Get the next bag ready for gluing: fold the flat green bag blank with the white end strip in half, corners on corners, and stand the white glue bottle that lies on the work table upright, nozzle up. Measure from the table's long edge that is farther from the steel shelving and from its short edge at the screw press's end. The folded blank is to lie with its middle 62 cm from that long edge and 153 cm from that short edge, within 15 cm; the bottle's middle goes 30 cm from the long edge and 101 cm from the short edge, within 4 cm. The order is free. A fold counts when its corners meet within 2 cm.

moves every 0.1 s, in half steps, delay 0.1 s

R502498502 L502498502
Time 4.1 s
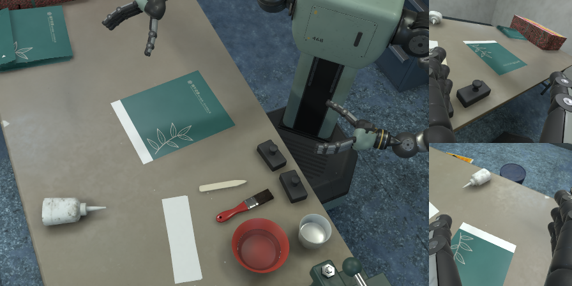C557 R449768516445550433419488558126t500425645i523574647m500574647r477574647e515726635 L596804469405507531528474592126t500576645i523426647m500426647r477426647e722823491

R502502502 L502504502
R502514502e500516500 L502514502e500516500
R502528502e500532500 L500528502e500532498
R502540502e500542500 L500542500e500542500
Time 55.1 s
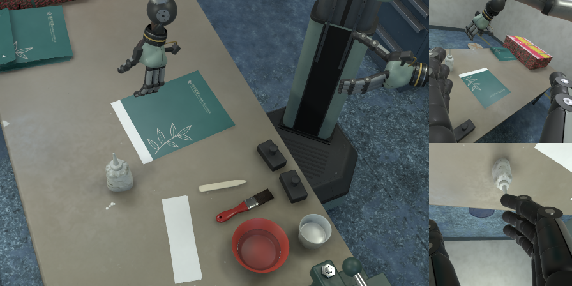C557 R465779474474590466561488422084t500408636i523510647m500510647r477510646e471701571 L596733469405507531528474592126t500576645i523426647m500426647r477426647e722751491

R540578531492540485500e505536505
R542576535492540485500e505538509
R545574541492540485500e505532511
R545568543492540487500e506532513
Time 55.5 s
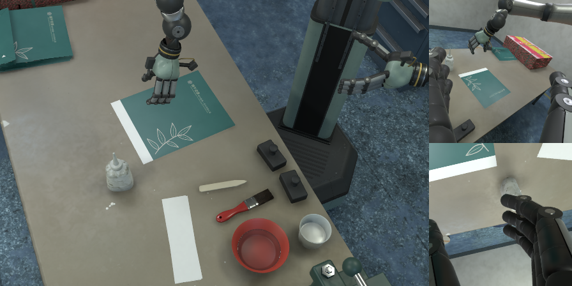C557 R473794481474591468537479409084t500408636i523510647m500510647r477510646e471708573 L596733469405507531528474592126t500576645i523426647m500426647r477426647e722751491

R548568549492544485500e508536515
R548564551492544485500e506532519
R544558551490542487500e509528521
R545552553492542487500e509526521
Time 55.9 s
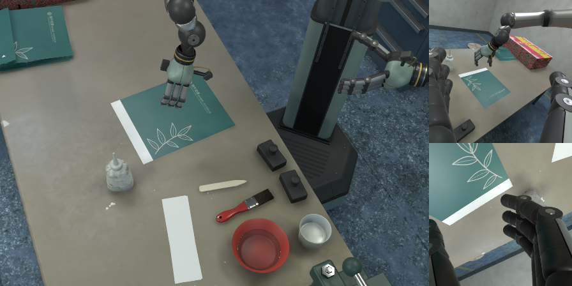C557 R483809491474592471503471404084t500408636i523510647m500510647r477510646e473715578 L596733469405507531528474592126t500576645i523426647m500426647r477426647e722751491

R545548557492542487500e511524521
R543544555493542489500e509522521
R541540556493542489500e509520521
R539534554493540489500e511518521
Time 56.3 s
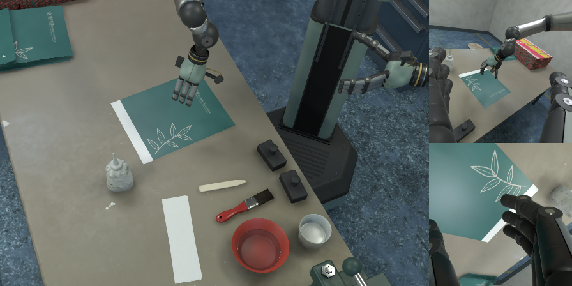C557 R493819504474593475468467411084t500408636i523510647m500510647r477510646e475720583 L596733469405507531528474592126t500576645i523426647m500426647r477426647e722751491

R537530554495538491500e509516521
R535526554495536493500e509514521
R532522553495534493500e509512521
R530520549495534493500e509512521
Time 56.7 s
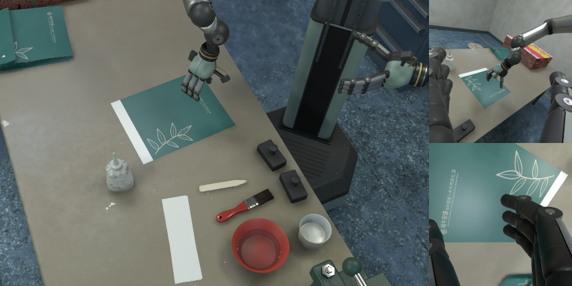C557 R500825515474594479443467425084t500408636i523510647m500510647r477510646e477723588 L596733469405507531528473592126t500576645i523426647m500426647r477426647e722752491

R528516545495532495500e508510519
R525512543497528494500e508508517
R523510540498526496500e506508515
R518508536498524496500e506506513
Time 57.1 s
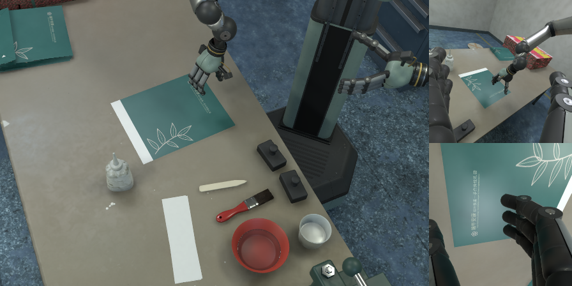C557 R506829525473595483425468443084t500408636i523510647m500510647r477510646e479724592 L596733469405507531528474592126t500576645i523426647m500426647r477426647e722751491

R516506530498520496500e505504511
R513504525498516498500
R513504521498512498500
R510502517500510498500
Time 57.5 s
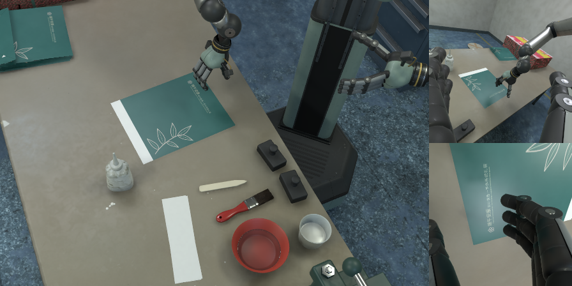C557 R508830530473595484418469451084t500408636i523510647m500510647r477510646e479724594 L596733469405507531528474592126t500576645i523426647m500426647r477426647e722752491

R506500513500506500500
R503500506
hold
hold
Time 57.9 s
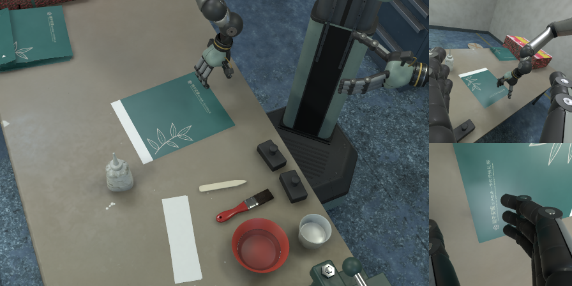C557 R509830531473595485417469454084t500409636i523510647m500510647r477510646e479724594 L596733469405507531528474592126t500576645i523426647m500426647r477426647e722752491

hold
R502498502500502500500
R498510498502502496500
R491534493507500487500
R484554488512500480500
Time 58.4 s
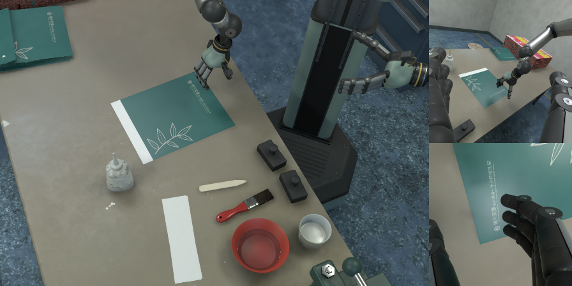C557 R508833531477597487415474453084t500409636i523510647m500510647r477510646e480726594 L596733469405507531528474592126t500576645i523426647m500426647r477426647e722752491

R482564484515500476500
R482564484513500474500
R487552490510500479500
R493538495507500487500
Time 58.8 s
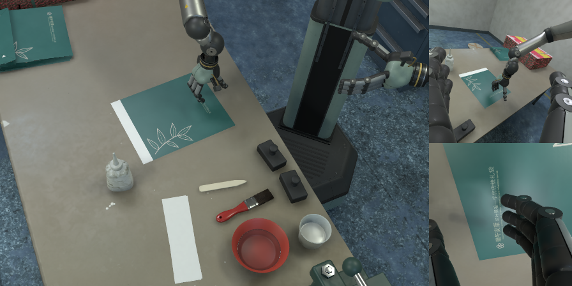C557 R505847527494600497413493452084t500409636i523510647m500510647r477510646e482734589 L596733468405507531528473592126t500576645i523426647m500426647r477426647e722752491

R498526496503500494500
R500520500
R500518502
R500514502
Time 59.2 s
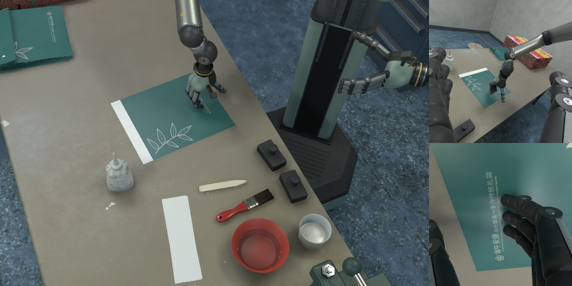C557 R504852527497600498413497452083t500409636i523509646m500509646r477509646e484738588 L596733469405507531528474592126t500576645i523426647m500426647r477426647e722752491

hold
hold
R502506504
hold
R506506515
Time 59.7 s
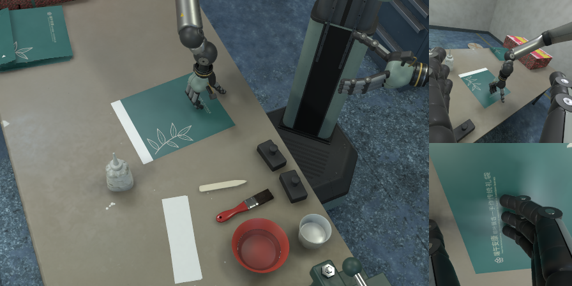C557 R504852527497600498413496452082t500409636i523508646m500509646r477508646e484738588 L596733469405507531528474592126t500576645i523426647m500426647r477426647e722752491

R513506543502502498500
R520506570
R522508584502504498500
R522508586502504496500
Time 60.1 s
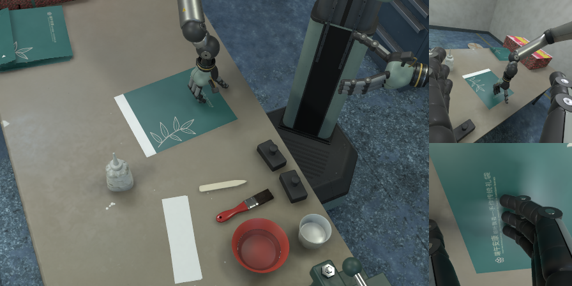C557 R508852540498600498411497454083t500409636i523508646m500509646r477509646e483732594 L596733469405507531528474592126t500576645i523426647m500426647r477426647e722752491

R522508584503504496500
R522508584
R522508586502504498500
R522508586502504496500
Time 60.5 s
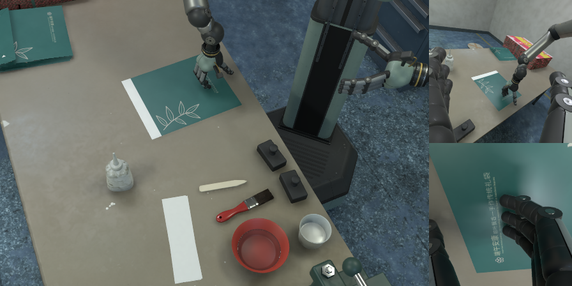C557 R512852555499600499410499456082t500409636i523508646m500509646r477508646e481724600 L596733469405507531528473592126t500576645i523426647m500426647r477426647e722752491

R522508584502504496500
R522508584503504496500
R522510584503504496500
R522510586502504496500
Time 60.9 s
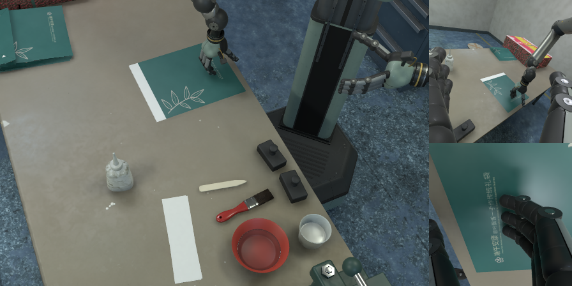C557 R517852571502600500409502459082t500409636i523508645m500508645r477508645e480718603 L596733469405507531528474592126t500576645i523426647m500426647r477426647e722752491

R523510588502504498500
R522510584502504498500
R523510588502504496500
R520510582502504496500
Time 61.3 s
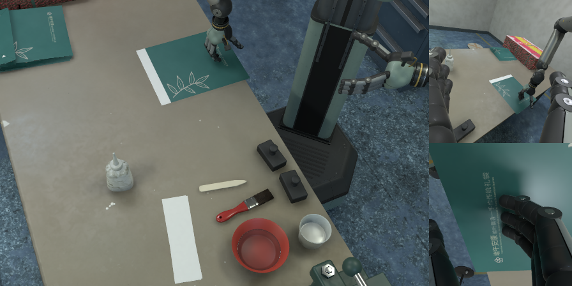C557 R521852588504600501408504461081t500409636i523507645m500508645r477507645e480714606 L596733469405507531528474592126t500576645i523426647m500426647r477426647e722752491

R517510573502504498500
R513510557
R508510531
hold
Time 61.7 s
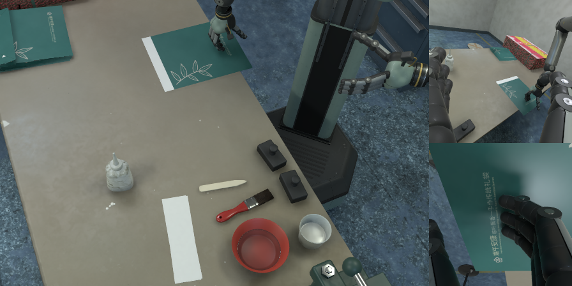C557 R524852598504600501407504463081t500409636i523507645m500507645r477507645e481714607 L596733469405507531528474592126t500576645i523426647m500426647r477426647e722752491

hold
R505510507497500508500
R507510509492500519500
R511510511489500527500
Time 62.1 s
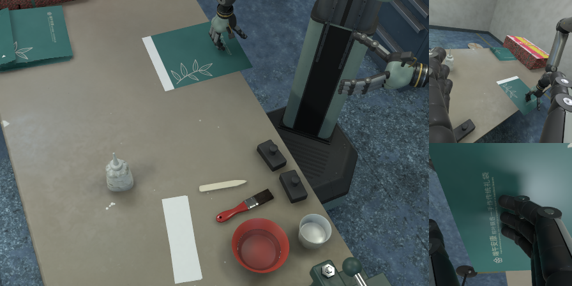C557 R524852598497600498407497463081t500409636i523507645m500507645r477507645e483716609 L596733468405507531528473592126t500576645i523426647m500426647r477426647e722752491

R511510511488500532500
R509510511486500532500
R507510511486500534500
R507512509488502534500
